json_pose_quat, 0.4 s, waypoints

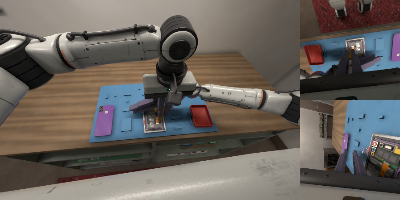R 415 27 56, 4 90 -43, -2 -43 -90, 20. L 340 -84 136, 0 0 -100, 3 100 0, 10. Base. Head -8 54. Camera 142 -9 499, 58 -8 -81, -13 -99 0
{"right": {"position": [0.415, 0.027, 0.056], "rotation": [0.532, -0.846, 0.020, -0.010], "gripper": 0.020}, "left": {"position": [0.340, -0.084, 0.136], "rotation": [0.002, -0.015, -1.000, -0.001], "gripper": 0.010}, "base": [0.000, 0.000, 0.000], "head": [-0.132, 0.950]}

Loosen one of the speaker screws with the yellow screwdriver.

{"right": {"position": [0.415, 0.027, 0.055], "rotation": [0.532, -0.847, 0.020, -0.010]}, "left": {"position": [0.340, -0.085, 0.135], "rotation": [0.001, 0.451, -0.892, 0.000], "gripper": 0.000}, "head": [-0.134, 0.949]}
